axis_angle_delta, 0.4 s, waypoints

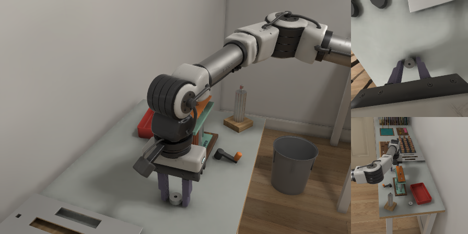R 684 349 15, 0 -1 -100, 99 16 0, 35. Base. Camera 449 726 451, 46 -74 -49, -86 -51 -2

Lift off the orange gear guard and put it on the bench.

position: 0.2 -0.9 6.2; gripper: 5.4
base: 0.0 0.0 0.0
